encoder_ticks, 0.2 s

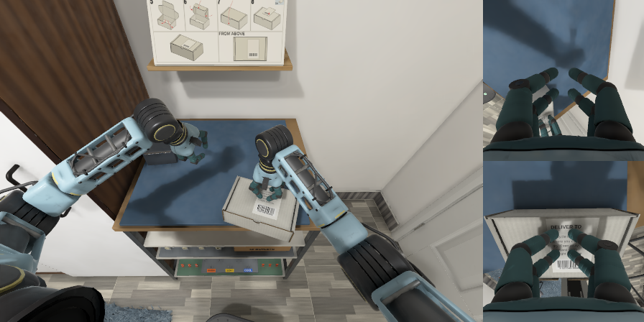R joints 45 -7 -45 70 25 -105 142, 494 31 104, 4 0 -100, -9 -100 0, 12, tips 18 -14 131, 19 14 131, -19 14 131, -19 -14 131. L joints 33 54 -31 119 47 -85 -144, 527 257 209, 52 -5 -85, 85 -8 52, 14, tips 19 15 131, 19 -15 131, -19 -15 131, -19 15 131. Torso joints 749. Base. Head 14 48. Camera 128 21 648, 65 16 -74, 24 -97 0
2559,1964,1532,2845,2338,850,3667,12,18,-14,131,19,14,131,-19,14,131,-19,-14,131,2420,2660,1697,3399,2578,1085,413,14,19,15,131,19,-15,131,-19,-15,131,-19,15,131,749,0,0,2048,2206,2594

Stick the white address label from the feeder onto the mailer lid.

2553,1979,1540,2876,2343,829,3666,12,18,-14,131,19,14,131,-19,14,131,-19,-14,131,2421,2660,1697,3401,2579,1083,414,14,19,15,131,19,-15,131,-19,-15,131,-19,14,131,749,0,0,2048,2207,2594
